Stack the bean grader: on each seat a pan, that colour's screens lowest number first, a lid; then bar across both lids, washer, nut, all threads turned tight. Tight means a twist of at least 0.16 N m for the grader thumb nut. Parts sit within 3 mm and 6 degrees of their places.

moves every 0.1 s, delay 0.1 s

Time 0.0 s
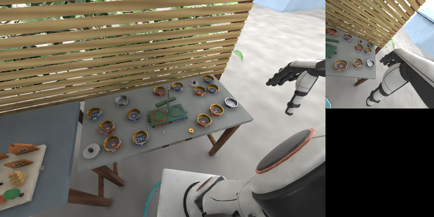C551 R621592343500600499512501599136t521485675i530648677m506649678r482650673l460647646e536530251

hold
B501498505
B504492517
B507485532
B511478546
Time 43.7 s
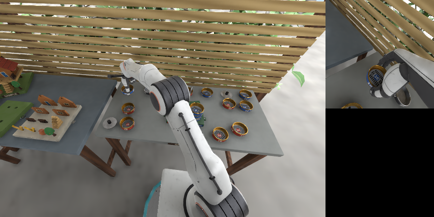C551 R437663431490599498473499596083t521513677i534617678m509618678r486558583l469558575e508566317

R551484489499505500500r500502498
R552484490499504499500
R551485490499503499500
R551486490499503499500r499502499
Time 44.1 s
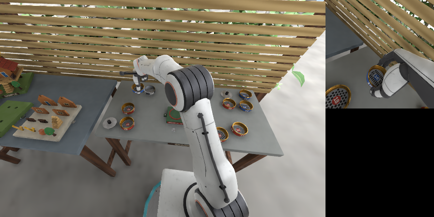C551 R459655427489599499480499598083t521513677i534617678m509618678r486560580l469559572e519553310

R551487489499503499500
R552486489
R553487489499501499500
R552488490500501499500
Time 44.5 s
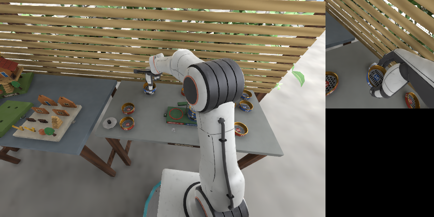C551 R481650423489599499484499599083t521513677i534617678m509618678r485561579l469559572e529544302

R552489490
R552489489499500499500
R553490488
R552490488499499499500
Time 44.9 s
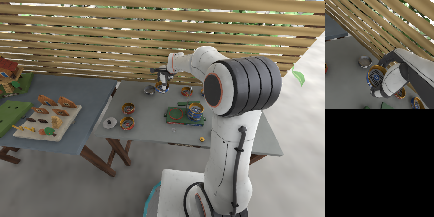C551 R503645419489599499485499599083t521513677i534617678m509618678r485561579l469559572e537539294

R552491487
R552491486499498500500
R550492484499498500500
R550492481500498499500
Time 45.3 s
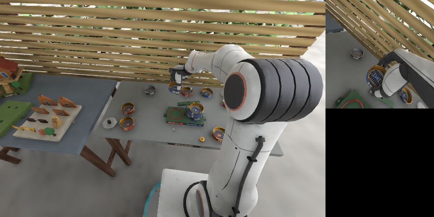C551 R525642413489599498483500599083t521513677i534617678m509618678r485561579l469559572e544536288

R548493476
R545494471t503529497i498485499
R540496465
R535498460
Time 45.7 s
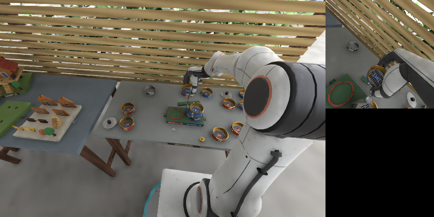C551 R546639404489599499481499598083t522513677i534617678m509618678r485561579l469559572e548533279

R524501456499501500500
R512505456498502500500
R501511463498503499500
R494515473498503499500
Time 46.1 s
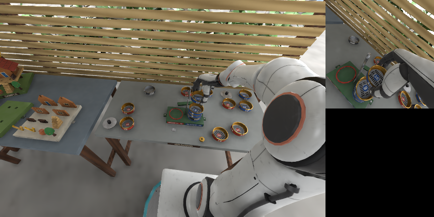C551 R557639386489599500483499599083t522513677i534617678m509618678r485561579l469559572e547530266

R493516484
R497512495
R500507499499500500500
hold
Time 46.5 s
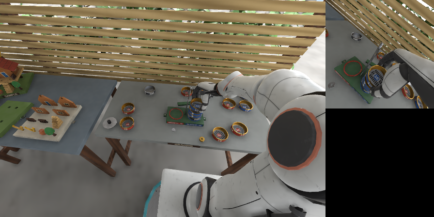C551 R555646378490599499486500599083t522513677i534617678m509618678r485561579l469559572e545530261

hold
hold
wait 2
R499499500
hold
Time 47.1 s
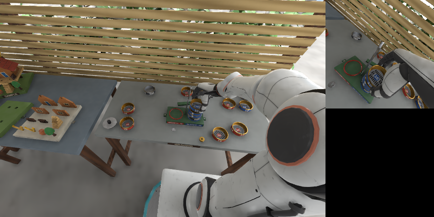C551 R555646378490599498486500599083t522513677i534617678m509618678r485561579l469559572e545530262

hold
hold
R501504500t501529497
R501509500
R500510500
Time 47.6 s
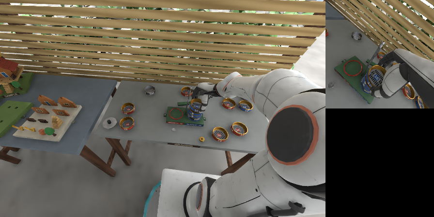C551 R555647379490599498486500599083t522513677i534617678m509618678r485561579l469559572e546530263

R500507500
R500504499
hold
hold
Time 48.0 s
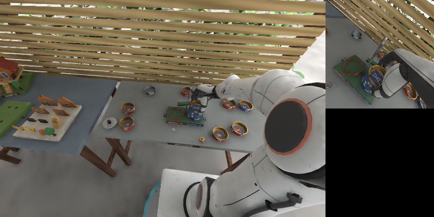C551 R555650379490599498486500599083t522512677i534617678m509618678r485561579l469559572e546530265

hold
Rt500515499i499492499m500493499
Rt499500500i500499500m500499500
R500500499t500499500i500501500m500501500
Rt500499500i500502500m500502500
Rt500499500i500502500m500502500
Rt500498500i500503500m500503500
Rt500492500i500509500m500510500r500498505l501498505
R501496500t500491500i500511500m500511500
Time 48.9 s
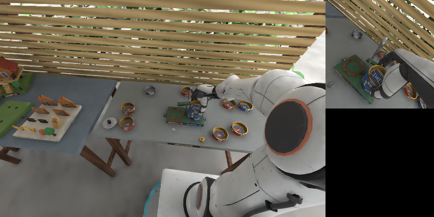C551 R555650378490599498486500599090t522509677i534620678m509621678r485561579l469559572e546530264

R501490500t500494500i500508500m500508500r500497509l501498508
R502482500r500499506l501499506
R506477501500501500500r500500505l500500504
R516479506500504500500t499501500r500500503l500500502
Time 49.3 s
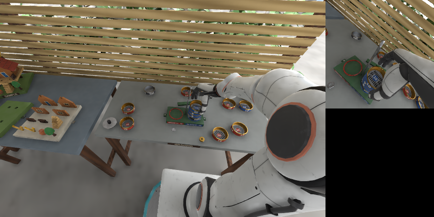C551 R555646379490599498486500599108t522501677i534631678m509631678r485558588l469556580e546530262

R529486513500507500500r500500503l500500502
R539496518500509500500
R544503520500510500500r500499502l501500502
R547508521500511500500l501499501
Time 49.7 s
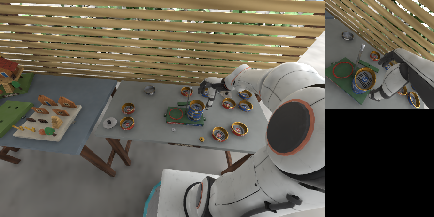C551 R566640384489599499496500600108t521502677i534631678m509631678r485558592l469556583e547530265

R548510522501512499500r500499501l501499501
R547511522501512499500
R547511522501512499500
R547512522501511499500
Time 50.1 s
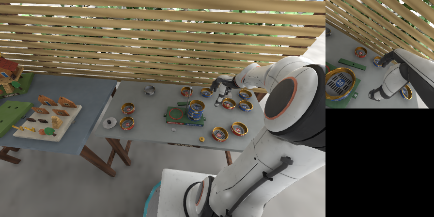C551 R586645394488599501513501599108t521502677i534631678m509631678r486557593l470555584e554533277

R546512522501511498500
R547512522501512498500
R545511521501512499500
R546511521501512499500
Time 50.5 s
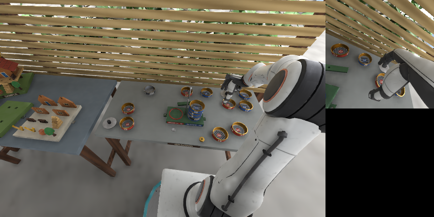C551 R607650404489599502529501596108t521502677i534631678m509631678r486557593l470555584e563539289

R545511522501511498500
R546511522501511498500
R545511522501511498500
R546511522501512498500
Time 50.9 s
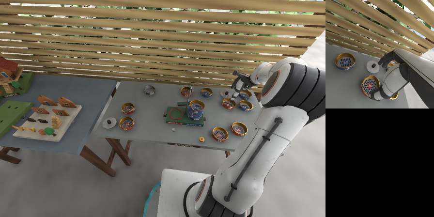C551 R627656413489599504545502589108t521502677i534631678m509631678r486557593l470555584e573547300

R546511522501512498500
R545511522501511499500
R545511522501511499500
R542511520501511498500
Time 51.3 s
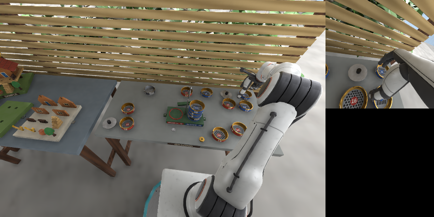C551 R648661423490599505560502580108t521502677i534631678m509631678r486557593l470555584e582561310

R536509518502510498500
R527506514502507498500
R517503509501505498500
R509501505
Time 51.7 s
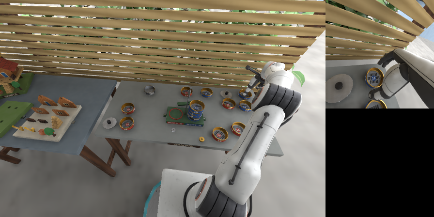C551 R663666430491599507570502571108t521502677i534631678m509631678r486557593l470555584e590576318

hold
hold
hold
hold
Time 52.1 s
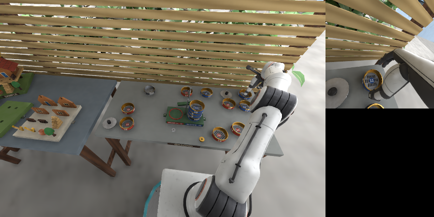C551 R666666432492599507572500569108t521502677i534631678m509631678r486557593l470555584e591579319

hold
hold
R498498500
hold
hold
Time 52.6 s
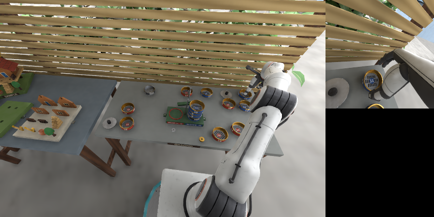C551 R666666432493599507572500570108t521502677i534631678m509631678r486557593l470555584e591579319

hold
R498506499t500504500i500495500m500495500
R496514499
R496520499t500504500i500495500m500495500
R497520500t500504500i500495500m500495500
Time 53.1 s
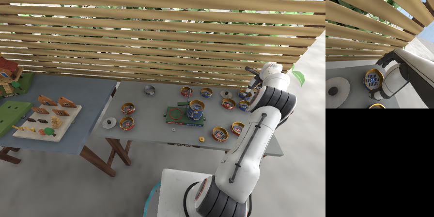C551 R665669432493599507572500570101t521505677i534627678m509627678r486557593l470555584e591580319

R498517499t500504500i500495500m500495500
R499512499t500504500i500495500m500495500
R500504499t500504500i500495500m500495500
Rt500504500i500495500m500495500
